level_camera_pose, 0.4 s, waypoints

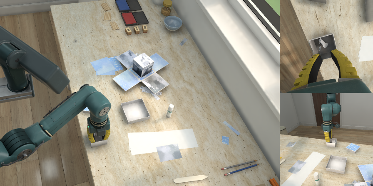R -48 1122 636, 0 100 0, 95 0 31, 29. Camera 1168, 9 78 62, 99 -11 0
R488780409500600500595500531029

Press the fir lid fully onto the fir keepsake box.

R488775409500600500596500530028
